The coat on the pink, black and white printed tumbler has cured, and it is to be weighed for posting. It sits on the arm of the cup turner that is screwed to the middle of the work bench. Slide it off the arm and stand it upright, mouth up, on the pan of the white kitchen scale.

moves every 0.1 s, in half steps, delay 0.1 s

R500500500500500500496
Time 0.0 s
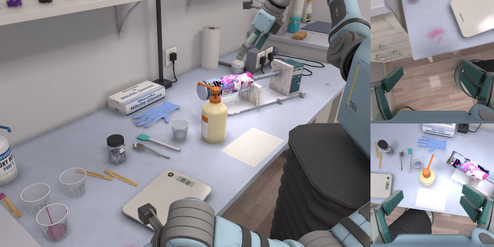C530 R548576496465590526552496586120e617528517 L485632342472590533579503561120e554608328

R498502504500498497500
R492504512501494494500
R484508525503488490500
R477514539503482488500
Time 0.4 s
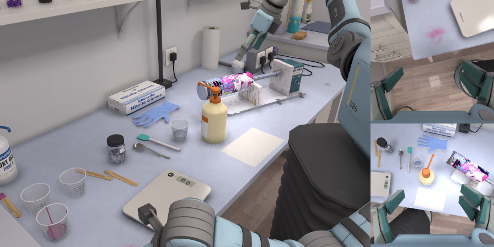C530 R547577498467591525549494587116e616529517 L485632342472590533579503561120e554608328

R474520551505478483500
R472526561506474482500
R471530567506470482500
R474532567505470483500
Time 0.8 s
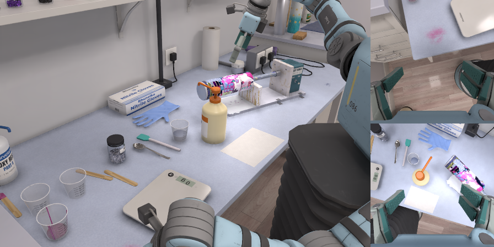C530 R541582509474594521531488594116e609540523 L485632342472590533579503561120e554608328

R476534573505470483500
R479536576506470485500
R484540577507468487500
R486542575506468488500
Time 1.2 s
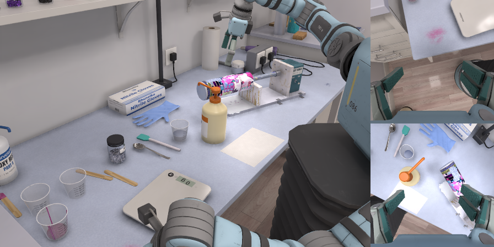C530 R536589524481597516507485599116e603553525 L485632342472590533579503561120e554608328

R486548575507466489500
R489552576508466491500
R493560572507466492500e493514501
R494568569505466493500e503472498
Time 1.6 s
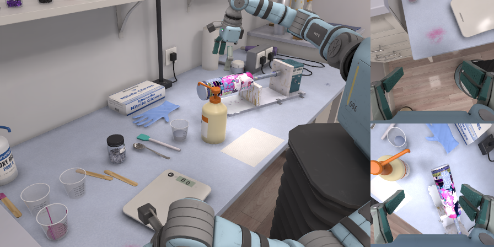C530 R534600540485598514481484597116e600561526 L485632342472590533579503561120e554608328

R492568563507468497500
R488564556509470498500
R488552543507476499500
R491536530506482501500
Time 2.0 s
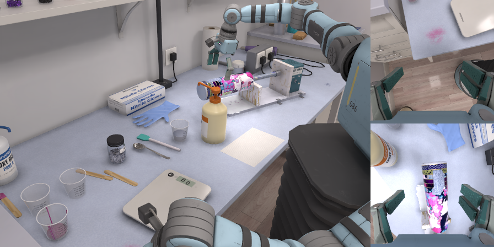C530 R533615552486598513458483589116e599554525 L485632342472590533579503561120e554608328

R494520518504490502500
hold
R497500502
hold
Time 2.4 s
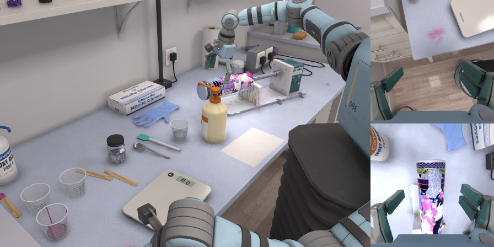C530 R532619555485598513453481586116e595551524 L485632342472590533579503561120e554608328

hold
R501500502
R508502507
R517506515501500502500
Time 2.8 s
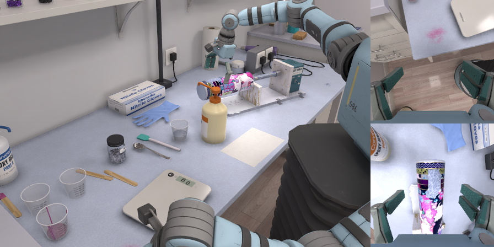C530 R532619555484598514453480586116e595551524 L485632342472590533579503561120e554608328

R521512519
R517522515e515572506 Le500500500
R505528503e503578500 Le501500502
R492526493
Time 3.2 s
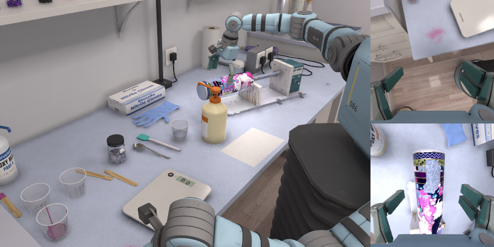C530 R536622559483598513453480586116e600562526 L485632342472590533579503561120e554608328

R488518489500500497500
R490510490
hold
hold
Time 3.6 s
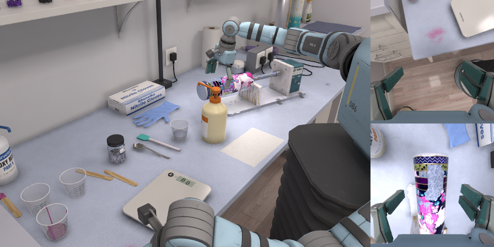C530 R533626557484598513453481586116e597575525 L485632342472590533579503561120e554608328

R502500499
hold
R501502502
R504516505
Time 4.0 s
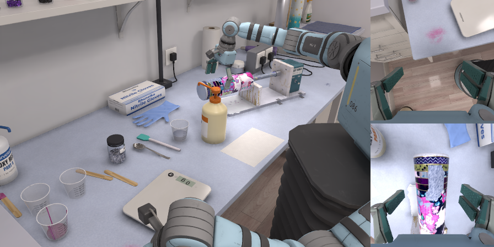C530 R534626557485598514453481586116e597576524 L485632342472590533579503561120e554608328

R509532511
R515554519501500502500
R519566523
R517562522
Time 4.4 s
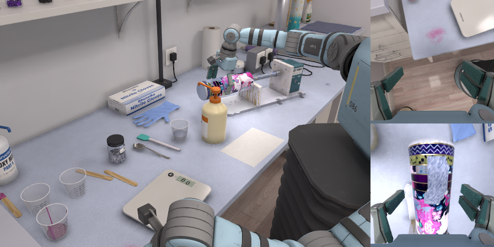C530 R536634560484598514453480586116e598577525 L485632342472590533579502561120e554608328

R514550517502500499460
R510538515502500499460
R506530511500500500460
R504516505501500502460
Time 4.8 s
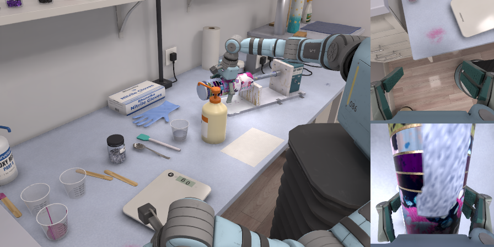C530 R539645564484598513453481586099e598583523 L485632342472590533579503561120e554608328

R501504502503500500460
R503502500502500499490
R502502499500500500490
R502502499500500500490
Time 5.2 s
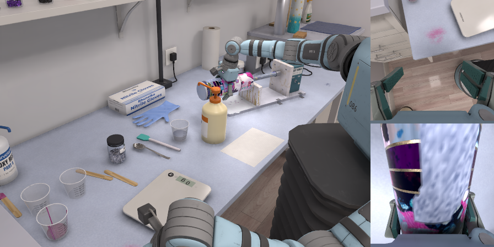C530 R539646564484598514453480586070e598584523 L485632342472590533579503561120e554608328

R499502498
R491502495
R478502489
R461502480
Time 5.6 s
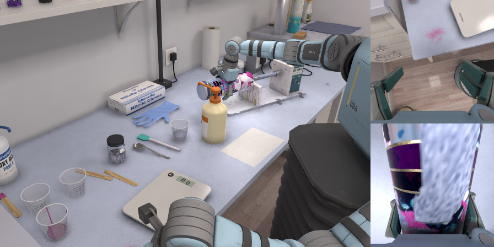C530 R539646564485598514453481586069e597585522 L485632342472590533579503561120e554608328

R441502468
R418502456
R403504447
R402504446502502496500
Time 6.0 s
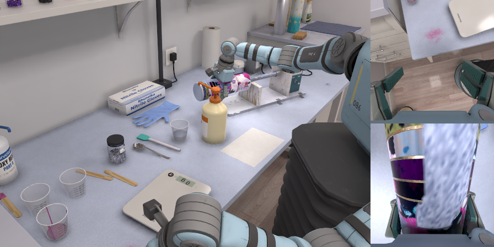C530 R531645560483598513453480586070e591590519 L486631342471590533579504561120e554608328

R407504449
R411504451
R413504452
R410504449
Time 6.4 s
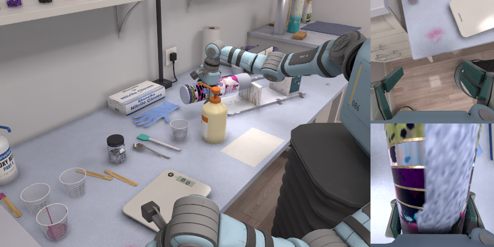C530 R517645552483598514453480586070e576594512 L486631342471590533579503561120e554608328

R409504447
R422502455
R439502462
hold
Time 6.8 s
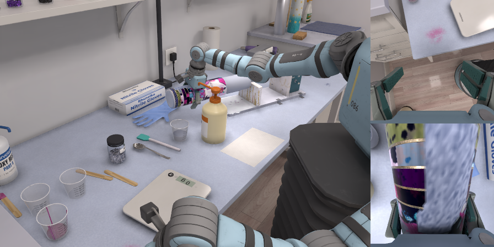C530 R503646544484598513452481586070e562592503 L485632341471590532579503562120e554608328

R493494498
R509492505
R511494507 L505494503
L502498499
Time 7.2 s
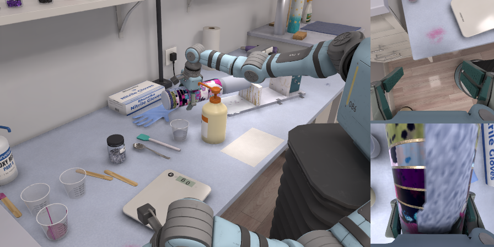C530 R501646543484598514453480586069e559591501 L485632342472590533579503561120e554608328

hold
hold
R499496496
R499496496
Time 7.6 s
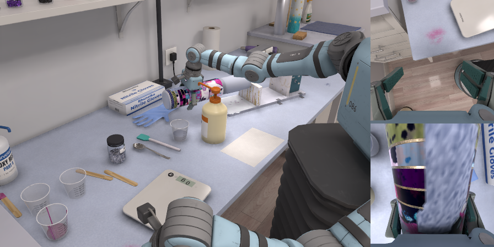C530 R501646543484598514453480586069e560591501 L484633342472590533579502561120e554608329

R493498495
R485496491
R472474484500500503500
R464442480499500508500
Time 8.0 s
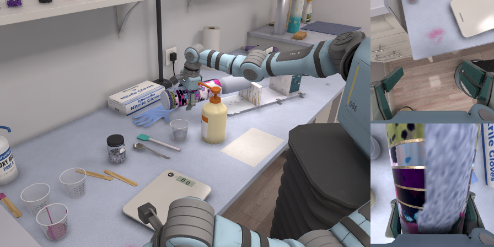C530 R499646542484598514453480586069e558589500 L485632342472590533579503561120e554608328

R444428478498500517500
R420432477495502529500
R404440469493504536500
R400442462493506539500
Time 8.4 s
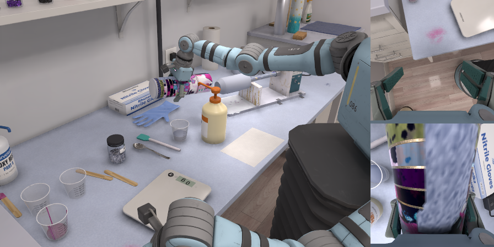C530 R485633537470595512457476587069e553583498 L485632342472590533579503561120e554608328

R404448454490508539500
R406450447487510538500 L502500499
R410454436485514535500
R422454424478520530500
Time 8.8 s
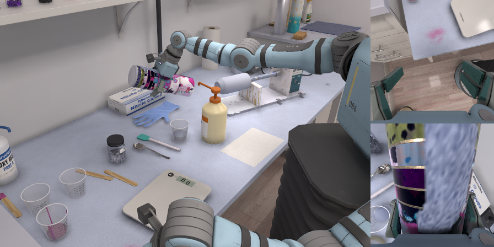C530 R465622527447584507470473592069e548578493 L485632342472590533579503561120e554608328

R439460413468526521500
R455468403456528512500
R474476400451530503500
R490484401449530497500
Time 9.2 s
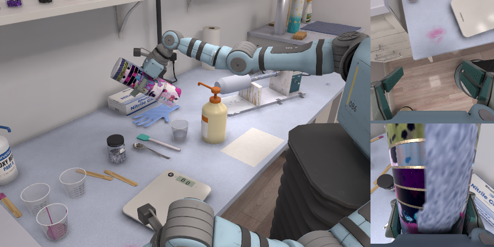C530 R453615509437578499492495600069e544578486 L485633342472590533579503561120e554608328

R501490405449530494500
R507494410450528492500
R513498410449526487500
R517502409448526486500
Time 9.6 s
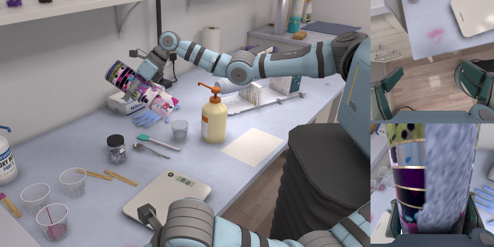C530 R452614489439578485516531594069e543584481 L485632342472590533579502561120e554608328

R518502414450526486500
R520502413449526484500
R523504413448524483500
R524504414448524483500
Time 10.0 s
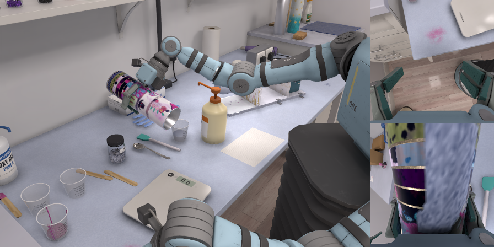C530 R456614471442575469538559571069e544591477 L485632342472590533579502561120e554608328

R525504416448524483500
R526506418448522480500
R525506419448520480500
R525506419448522480500
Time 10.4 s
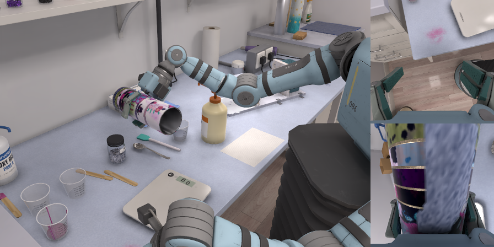C530 R460615454444568452557573537069e547599474 L485632342472590533579502561120e554608328

R526506423448522480500
R527504425448520480500
R527506428448520480500
R527506428448520480500
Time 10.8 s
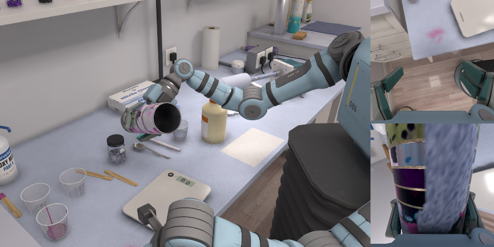C530 R465616437443555439571571498069e552608469 L485632342472590533579502561120e554608328

R525506432448518480500
R526506433447518478500
R524508437448518480500
R525508439448518480500
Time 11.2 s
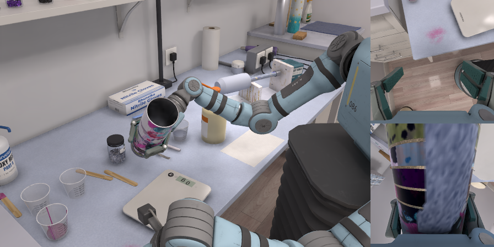C530 R470618423441538429577551463069e559617464 L485633342472590533579502561120e554608328

R523510443448518480500
R523512446448516480500
R521516450451516480500
R521520455455516482500
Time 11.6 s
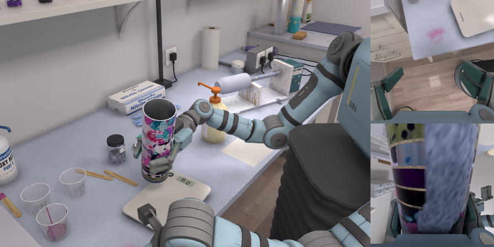C530 R474621411435519426576520438069e568625455 L485632342472590533579502561120e554608328

R515528468466512486500
R509536483484506492500
R503528495
R501514502500500497500
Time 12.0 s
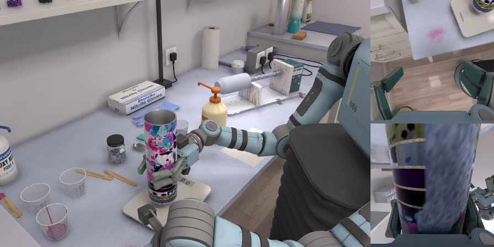C530 R477627405431509428572501431069e576629448 L485632341472590533579502561120e554608328

hold
hold
hold
hold
hold
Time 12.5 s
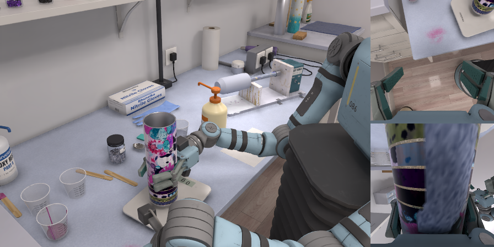C530 R477628405431510428572500431069e576630448 L485632342472590533579502561120e554608328

R502496499
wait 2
R501500502
R501512502503500500500
R502522499
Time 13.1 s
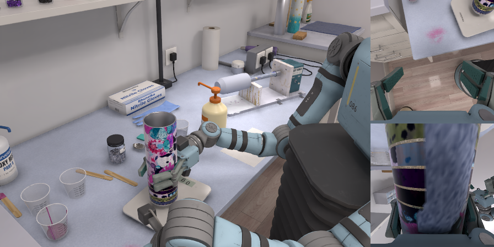C530 R477628405431510428572500431069e576630448 L485632342472590533579502561120e554608328

R502524499
R502522499
R501518502
R501512502
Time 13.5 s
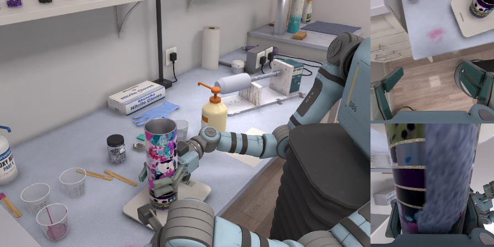C530 R477633405431510428572501431069e577630448 L485632342472590533579503561120e554608328

R501510502
hold
hold
R500506500503500500540
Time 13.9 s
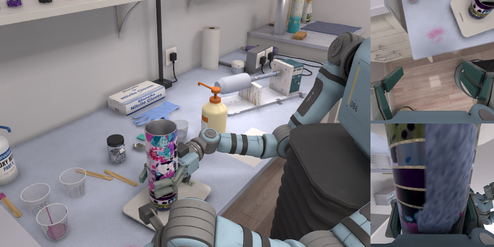C530 R477633405431509428572500431070e576630448 L485632342472590533579503561120e554608328

R500502500
R500496500
hold
hold
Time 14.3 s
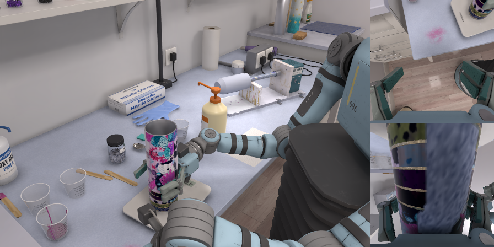C530 R477633405431510428572501431112e577630448 L485633342472590533579502561120e554608328

R503498500
R510496510
R520494522
R537488540
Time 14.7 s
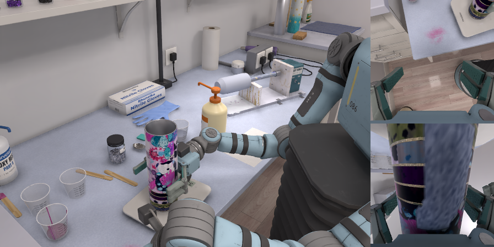C530 R478633406431510428572501431120e578630449 L485632342472590533579503561120e554608328

R551484554
R562480565
R567480572
R565480566
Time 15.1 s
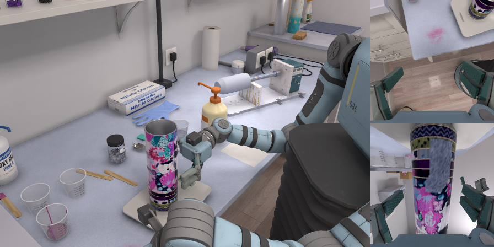C530 R488630417431511429572501431120e587634459 L485632342472590533579502561120e554608328

R557482559
R542486543
R531490529
R516494513
